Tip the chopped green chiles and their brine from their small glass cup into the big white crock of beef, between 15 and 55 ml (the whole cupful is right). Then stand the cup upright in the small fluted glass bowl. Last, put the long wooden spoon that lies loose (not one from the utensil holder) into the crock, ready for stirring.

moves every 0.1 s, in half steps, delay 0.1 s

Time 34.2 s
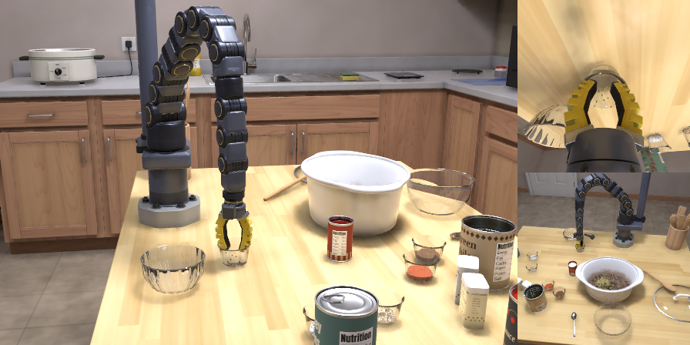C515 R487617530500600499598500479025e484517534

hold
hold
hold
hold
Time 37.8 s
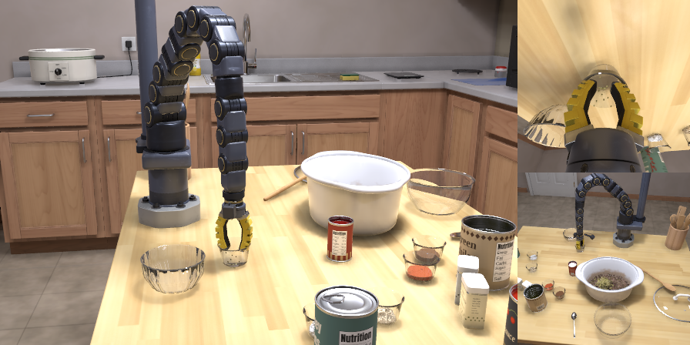C515 R487617529500600499598500479025e484517535

hold
hold
hold
hold
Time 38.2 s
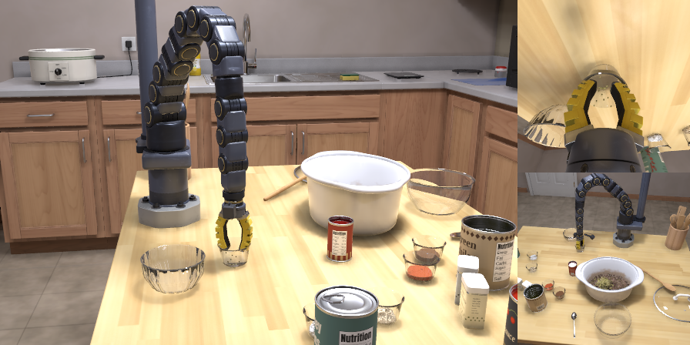C515 R487617529500600499598500479025e484517535

hold
R500494500
R500482500
R500460500
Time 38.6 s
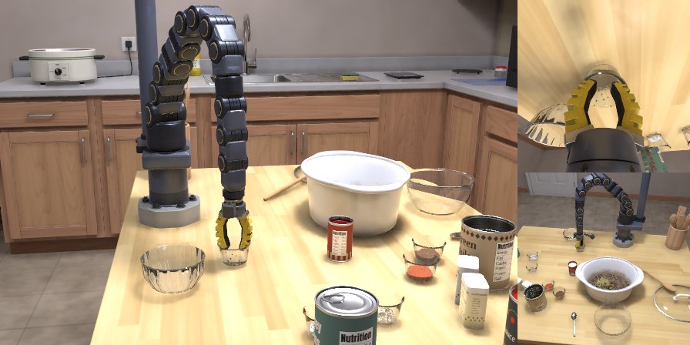C515 R487615529500600499598500479025e484517535

R500442500
R497430497
R489430489
R470448473
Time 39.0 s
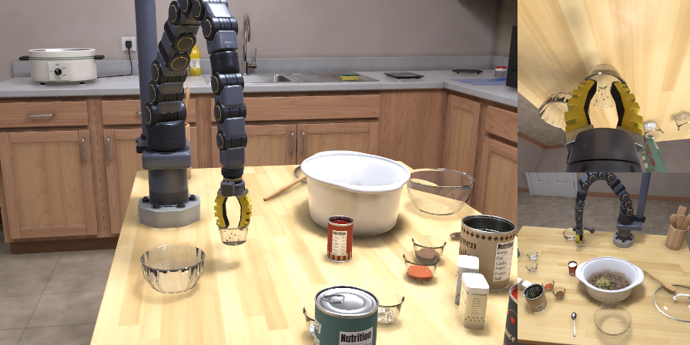C515 R486601529500600499598500479025e479503540

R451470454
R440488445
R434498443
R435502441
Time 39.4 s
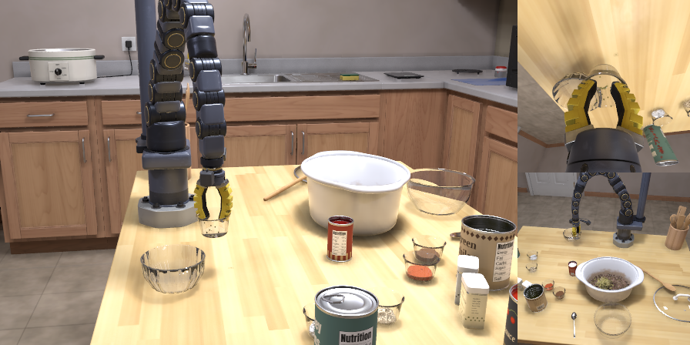C515 R473597517500600500598500479025e467500534

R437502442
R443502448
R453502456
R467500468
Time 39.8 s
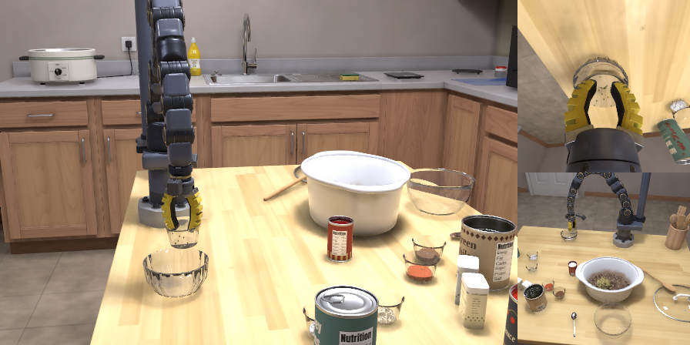C515 R462597507500600500598500479025e457502527

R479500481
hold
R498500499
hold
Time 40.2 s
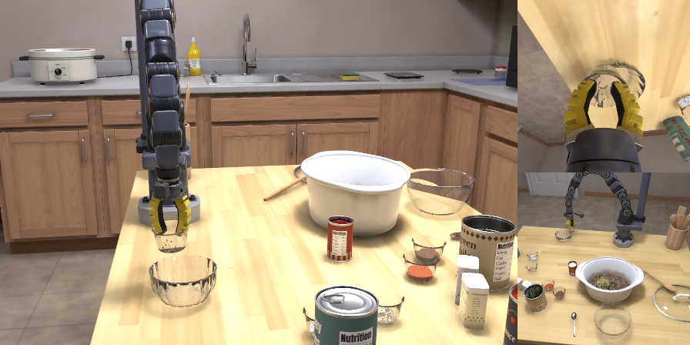C515 R458597503500600500598500479026e453503525

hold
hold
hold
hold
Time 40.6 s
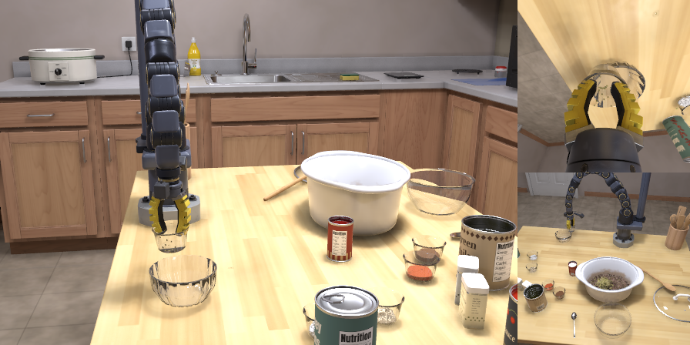C515 R458597503500600500598500479026e453503525

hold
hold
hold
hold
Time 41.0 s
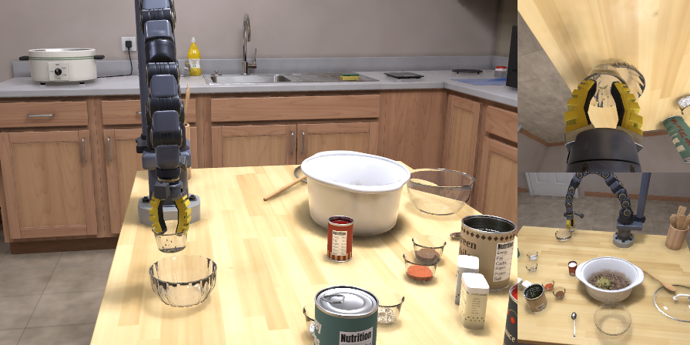C515 R458597503500600500598500479026e453503525

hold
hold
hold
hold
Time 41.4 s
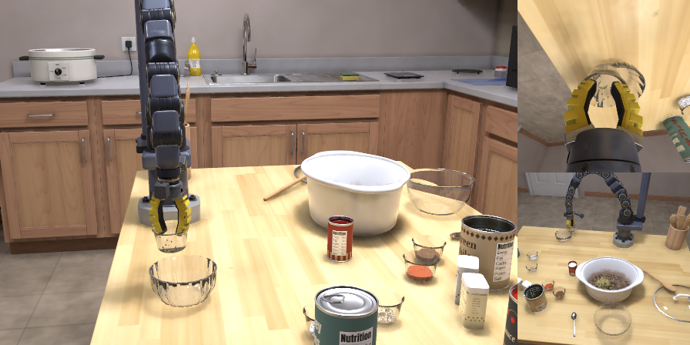C515 R458597503500600500598500479026e453503525

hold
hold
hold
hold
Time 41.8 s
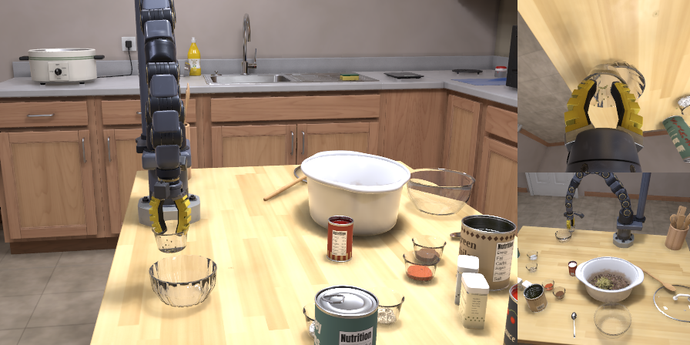C515 R458597503500600500598500479026e453503525

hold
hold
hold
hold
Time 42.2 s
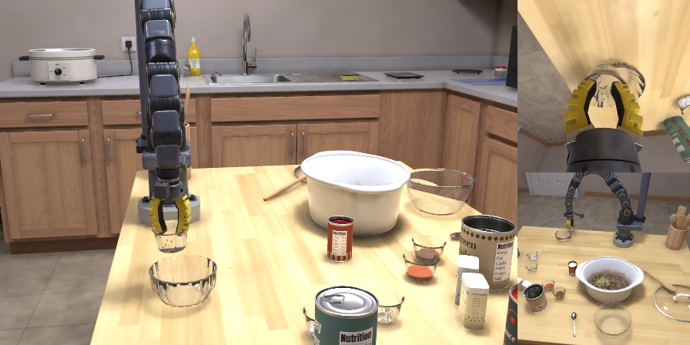C515 R458597503500600500598500479026e453503525

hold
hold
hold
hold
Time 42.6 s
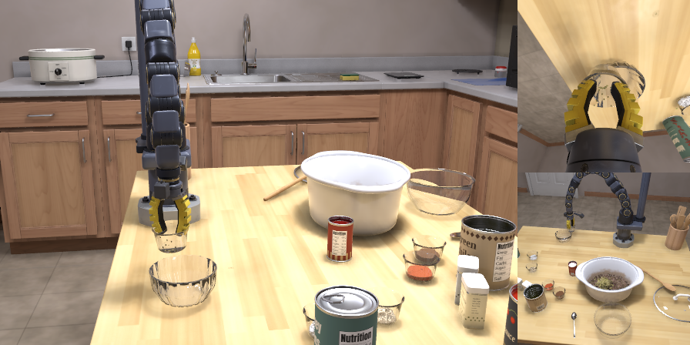C515 R458597503500600500598500479026e453503525

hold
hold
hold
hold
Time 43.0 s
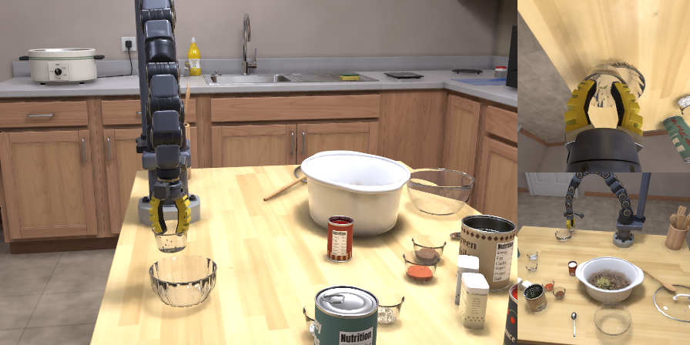C515 R458597503500600500598500479026e453503525

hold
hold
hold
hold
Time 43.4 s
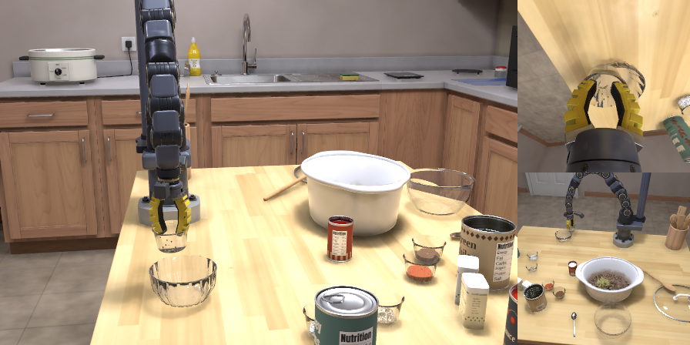C515 R458597503500600500598500479026e453503525

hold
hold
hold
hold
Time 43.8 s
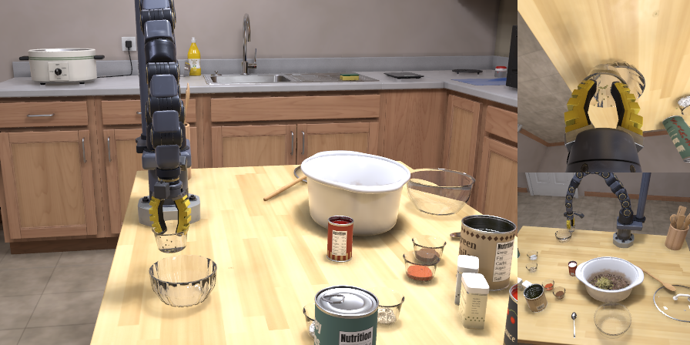C515 R458597503500600500598500479026e453503525

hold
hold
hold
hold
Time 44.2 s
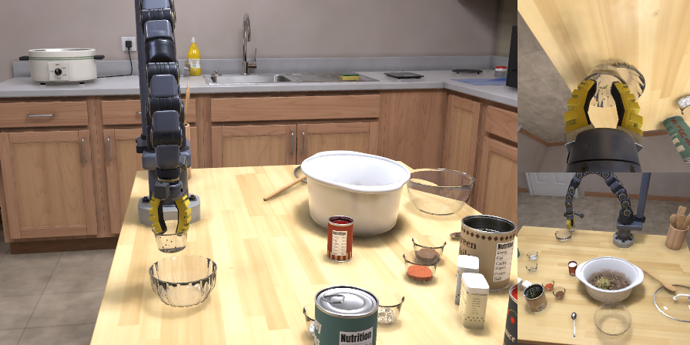C515 R458597503500600500598500479026e453503525

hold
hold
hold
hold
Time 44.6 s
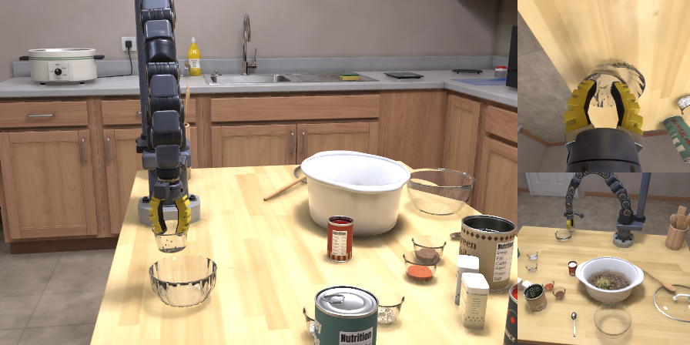C515 R458597503500600500598500479026e453503525

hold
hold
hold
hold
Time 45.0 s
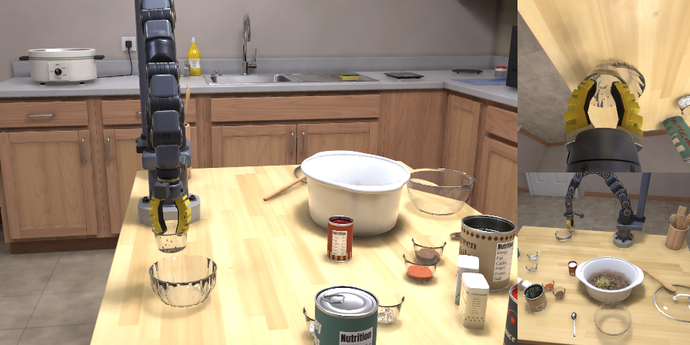C515 R458597503500600500598500479026e453503525

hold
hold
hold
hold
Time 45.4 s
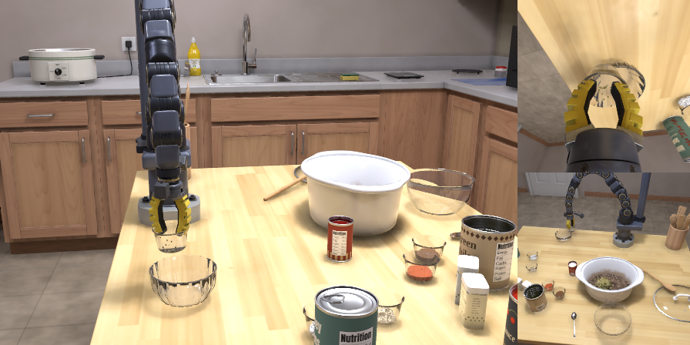C515 R458597503500600500598500479026e453503525

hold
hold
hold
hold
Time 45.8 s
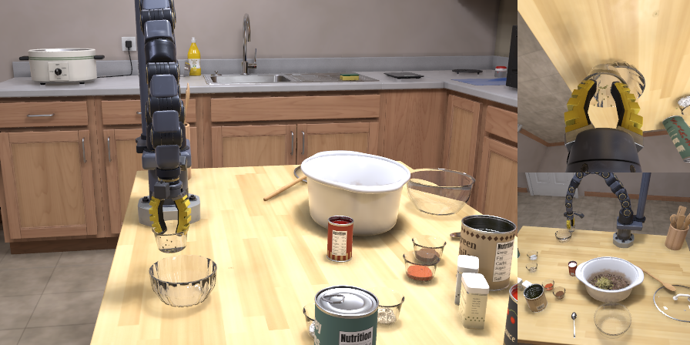C515 R458597503500600500598500479026e453503525

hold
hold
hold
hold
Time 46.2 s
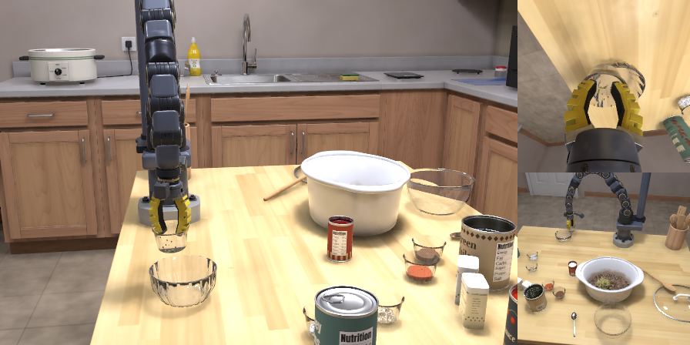C515 R458597503500600500598500479026e453503525

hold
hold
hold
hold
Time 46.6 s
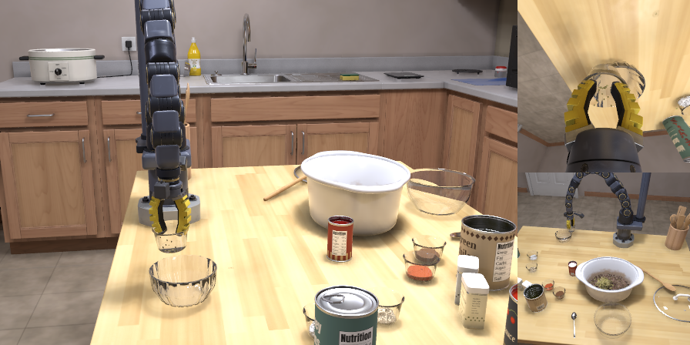C515 R458597503500600500598500479026e453503525

hold
R505500491
R512500481
R520498465
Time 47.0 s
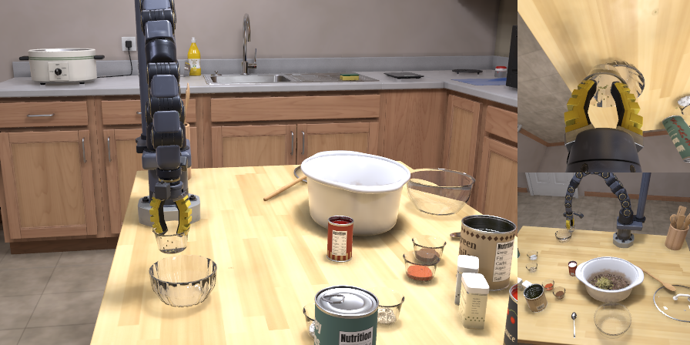C515 R459598501500600500598500479026e454503524

R527502451
R526520454
R520538465
R511554483
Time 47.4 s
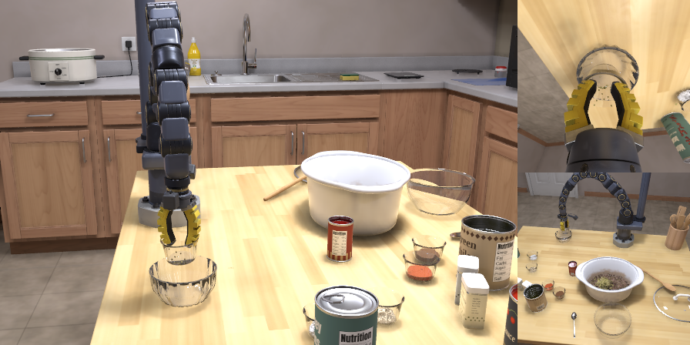C515 R465602492500600500598500479026e458510517

R503556493
R500548500
R500536500
R501526498
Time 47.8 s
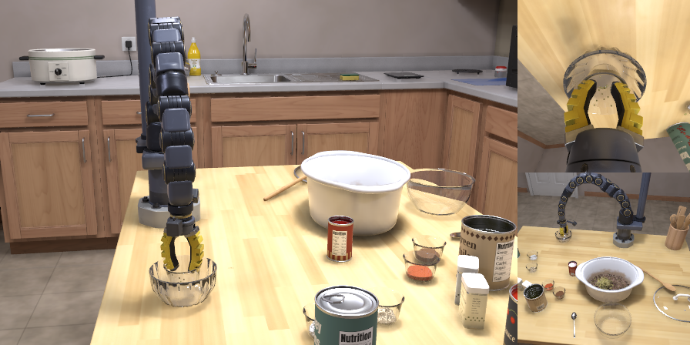C515 R465612491500600500598500479026e459517514

R500518500
R500510500
hold
hold
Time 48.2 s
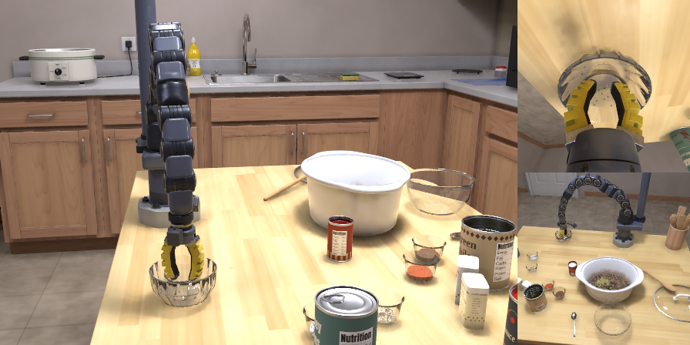C515 R465615491500600500598500479026e459521513

R499500502
hold
hold
hold
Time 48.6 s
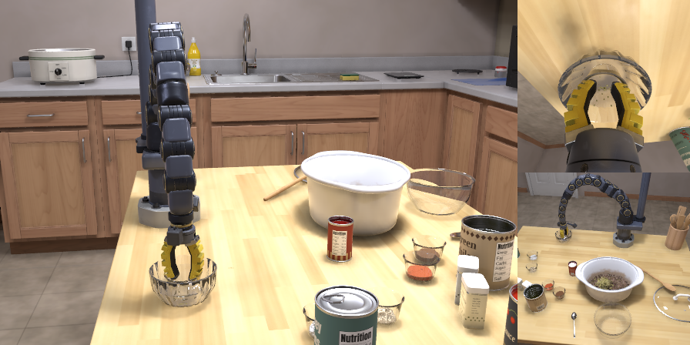C515 R465615491500600500598500479026e459521513

hold
hold
hold
hold
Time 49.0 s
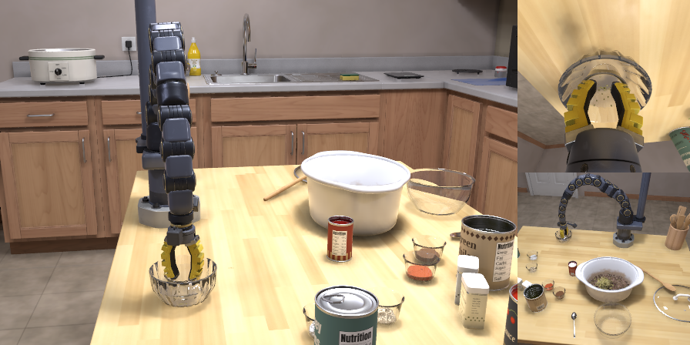C515 R465615491500600500598500479026e459521513

hold
hold
hold
hold
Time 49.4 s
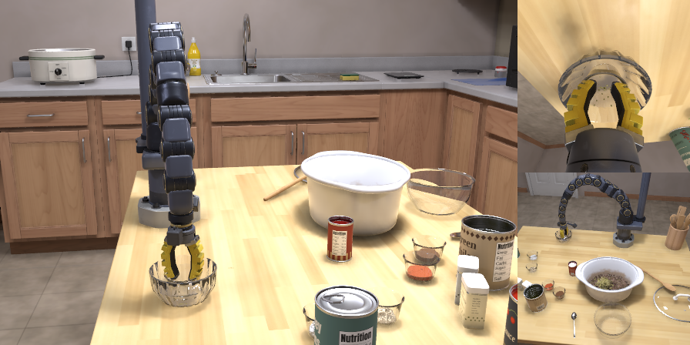C515 R465615491500600500598500479026e459521513

hold
hold
hold
hold
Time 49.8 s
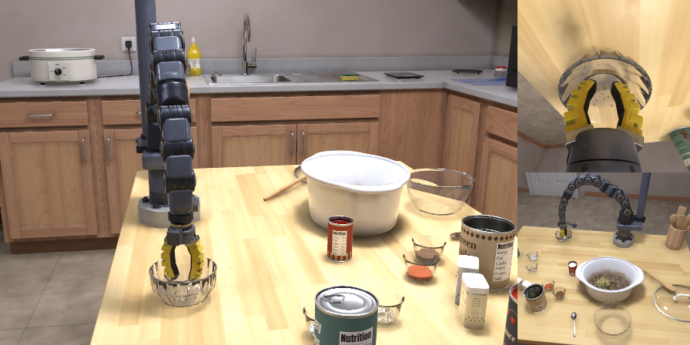C515 R465615491500600500598500479026e459521513

hold
hold
hold
hold
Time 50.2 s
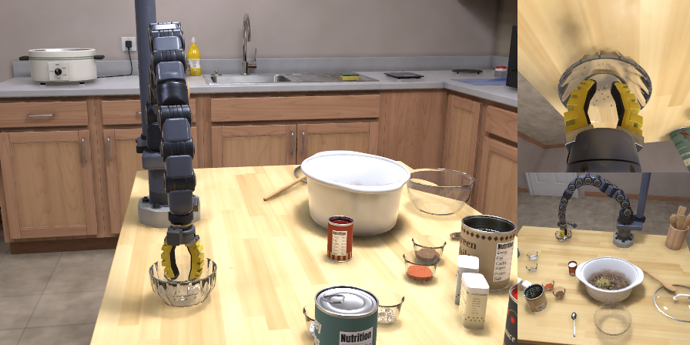C515 R465615491500600500598500479026e459521513

hold
hold
hold
hold
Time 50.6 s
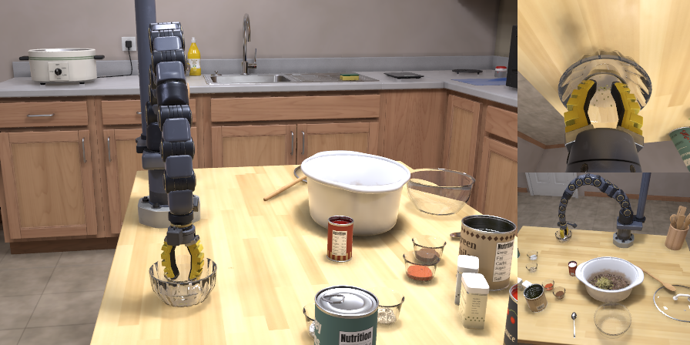C515 R465615491500600500598500479026e459521513

hold
hold
hold
hold
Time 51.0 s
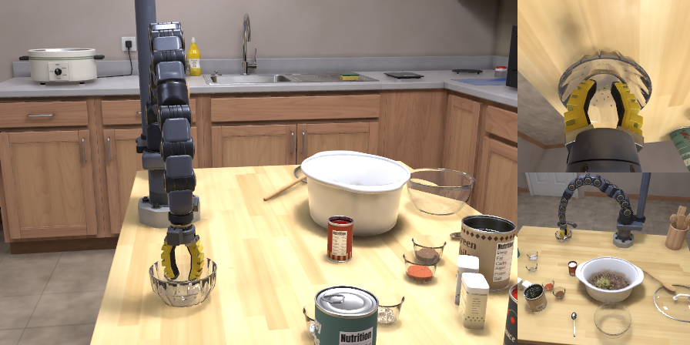C515 R465615491500600500598500479026e459521513

hold
hold
hold
hold
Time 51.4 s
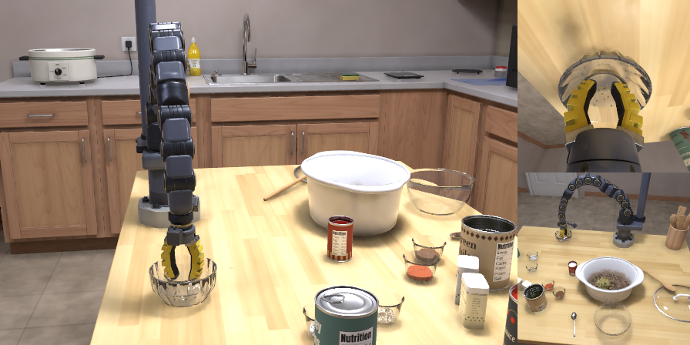C515 R465615491500600500598500479026e459521513

hold
hold
hold
hold
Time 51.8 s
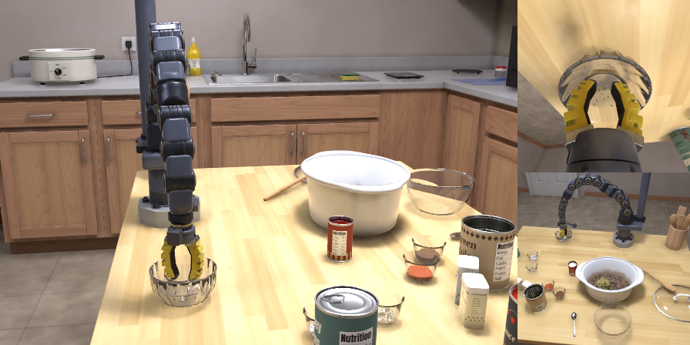C515 R465615491500600500598500479026e459521513

hold
hold
hold
hold
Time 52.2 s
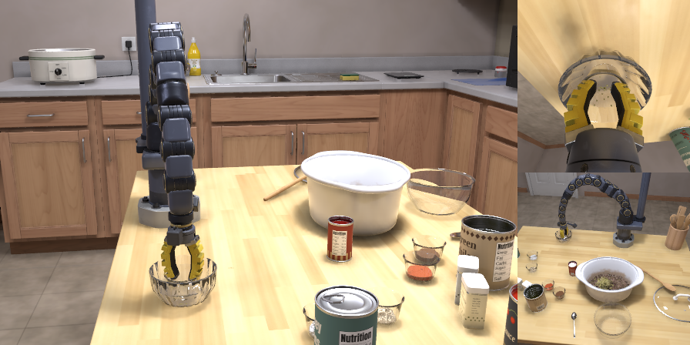C515 R465615491500600500598500479026e459521513

hold
hold
hold
hold
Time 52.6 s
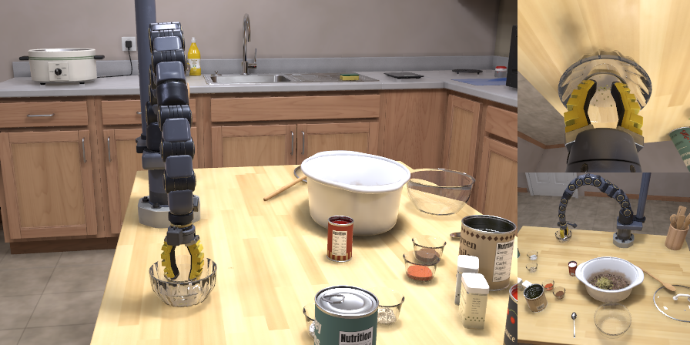C515 R465615491500600500598500479026e459521513

hold
hold
hold
hold
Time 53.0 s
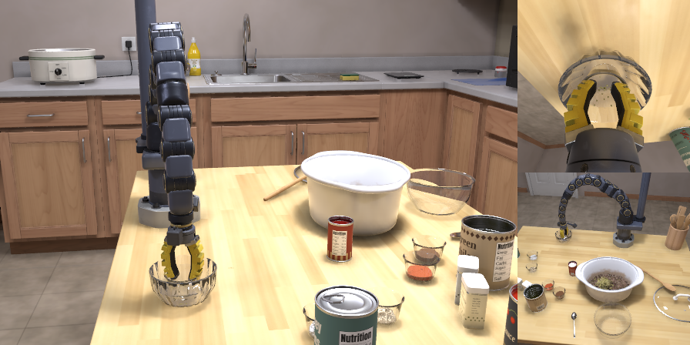C515 R465615491500600500598500479026e459521513

hold
hold
hold
hold
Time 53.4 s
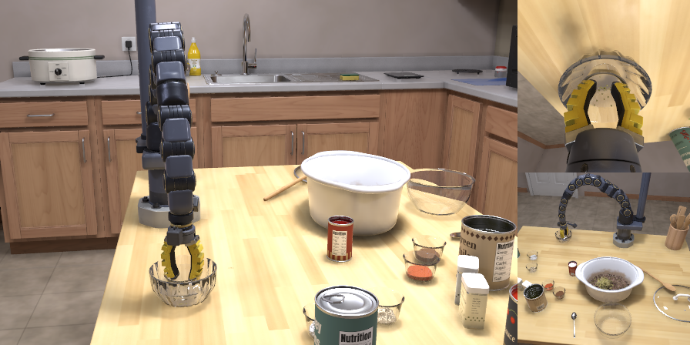C515 R465615491500600500598500479026e459521513

hold
hold
hold
hold
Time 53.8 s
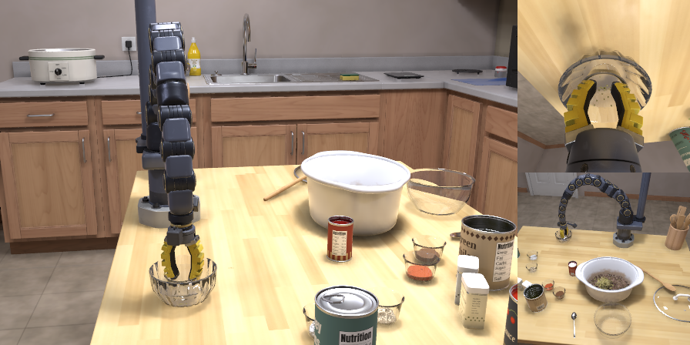C515 R465615491500600500598500479026e459521513

hold
hold
hold
hold
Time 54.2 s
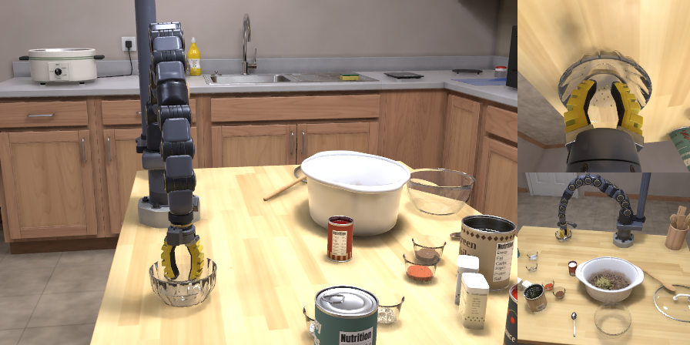C515 R465615491500600500598500479026e459521513

hold
hold
hold
hold
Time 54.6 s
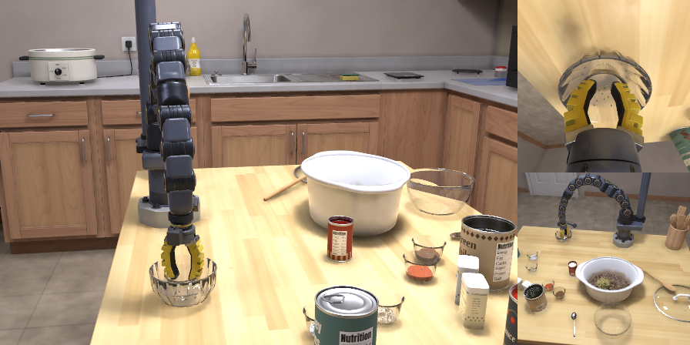C515 R465615491500600500598500479026e459521513

hold
hold
hold
hold
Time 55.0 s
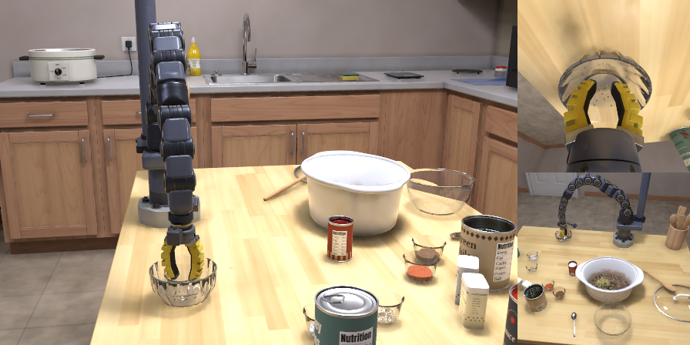C515 R465615491500600500598500479026e459521513

hold
R500500500500500500490
R500500500500500500490
R500500500500500500490
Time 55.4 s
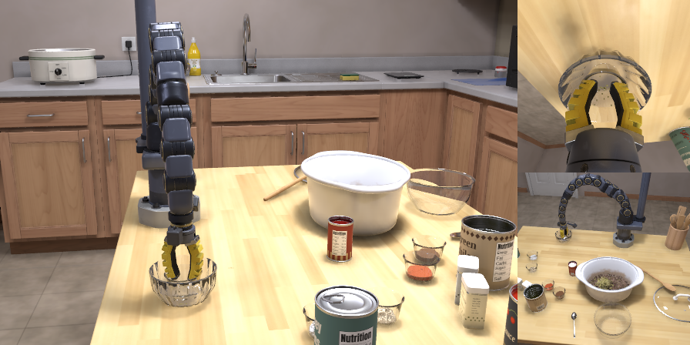C515 R465615491500600500598500479019e459521513

R500500500500500500490
R500500500500500500491
R500500500500500500491
hold
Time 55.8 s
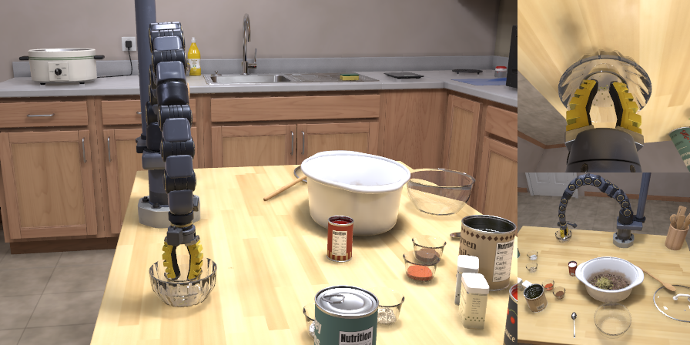C515 R465615491500600500598500479017e459521513

R500500500500500500491
R500500500500500500488
hold
hold
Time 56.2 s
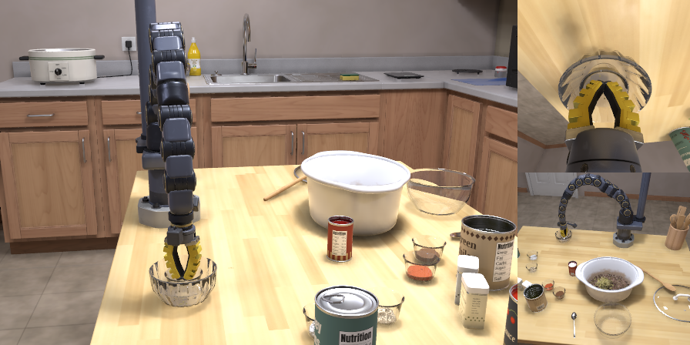C515 R465615491500600500598500479000e459521513

hold
hold
R500488500
R500470500
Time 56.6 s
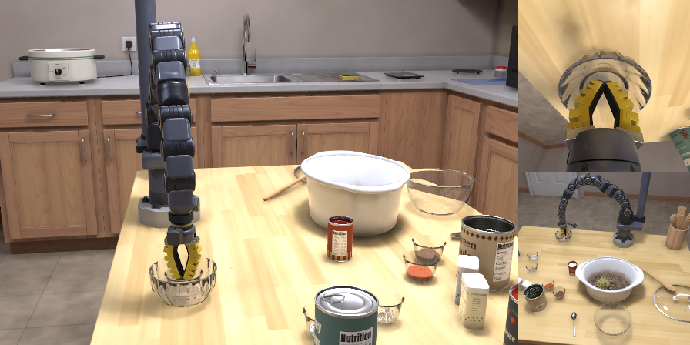C515 R465615491500600500598500479000e459521513

R500446500
R504424501500498500510
R517412511500492500507
R534414528499486502514
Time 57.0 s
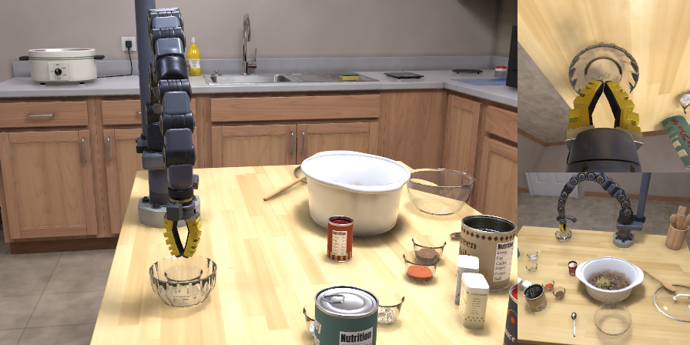C515 R467599493500600500598500482008e459507519

R554436542496476500500
R571460555496468500512
R578472560496464500500
R578476560494464500505
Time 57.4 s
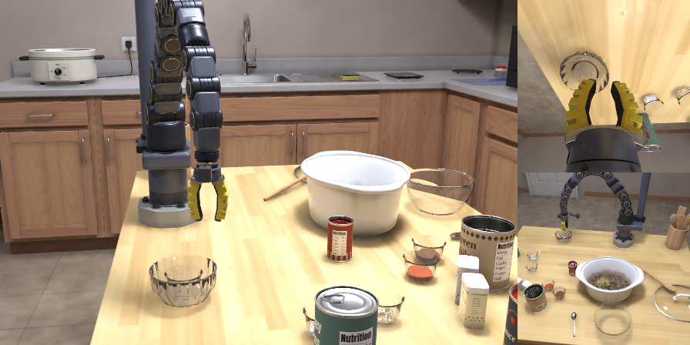C515 R479588502500600496600500500025e466498528

R574478563496464499500
R574480565496464499503
R572480564496464499500
R567482566498464499500
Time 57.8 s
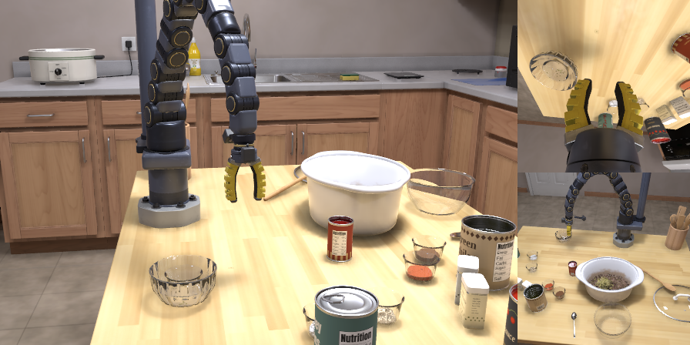C515 R495584516502600492596500528036e478493541

R563486569498464499500
R562488569500464500500
R559490570501464498500
R559490570501464498500
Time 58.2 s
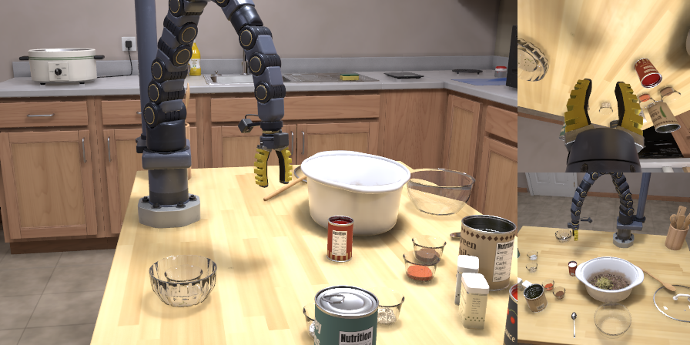C515 R511580533505600492583500556036e488489555

R558490572500464500500
R556492573500464500500
R553494574500464500500
R549494574500464500500
